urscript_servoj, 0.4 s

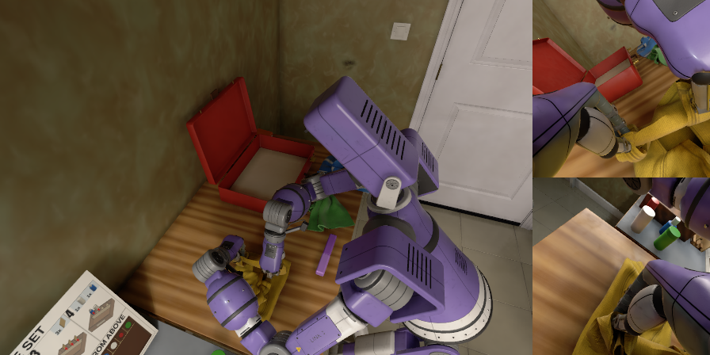R joints 76 13 -63 115 58 -95 -5, 352 71 89, -2 -26 -97, 2 97 -26, 0, tips 14 38 125, 18 53 126, 5 52 125, -13 47 122. L joints 62 31 -29 96 85 -80 -51, 488 69 92, 0 -25 -97, -7 97 -24, 3, tips 14 -38 125, 21 -56 126, 4 -54 127, -12 -47 122. Torso joints 404. Base. Camera 159 601 1009, 28 -68 -67, -94 -35 -3
servoj([1.3329, 0.2348, -1.1003, 1.9984, 1.0141, -1.6551, -0.0923]) # right
rq_move(255) # right
set_thumb([0.014, 0.038, 0.125]) # right
set_index([0.018, 0.053, 0.126]) # right
set_middle([0.005, 0.052, 0.125]) # right
set_ring([-0.013, 0.047, 0.122]) # right
servoj([1.0882, 0.5335, -0.5011, 1.6728, 1.4820, -1.4036, -0.8947]) # left
rq_move(248) # left
set_thumb([0.014, -0.038, 0.125]) # left
set_index([0.021, -0.056, 0.126]) # left
set_middle([0.004, -0.054, 0.127]) # left
set_ring([-0.012, -0.047, 0.122]) # left
set_torso([0.404])
set_base([0.000, 0.000, 0.0000])

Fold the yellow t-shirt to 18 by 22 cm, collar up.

servoj([1.3700, 0.0543, -1.1927, 1.8025, 0.9378, -1.6640, -0.0694]) # right
set_thumb([0.018, 0.064, 0.114]) # right
set_index([0.019, 0.038, 0.119]) # right
set_middle([0.005, 0.045, 0.122]) # right
servoj([1.0150, 0.6000, -0.4055, 1.5783, 1.6112, -1.4154, -1.0837]) # left
rq_move(255) # left
set_thumb([0.017, -0.064, 0.114]) # left
set_index([0.020, -0.040, 0.120]) # left
set_middle([0.005, -0.044, 0.122]) # left
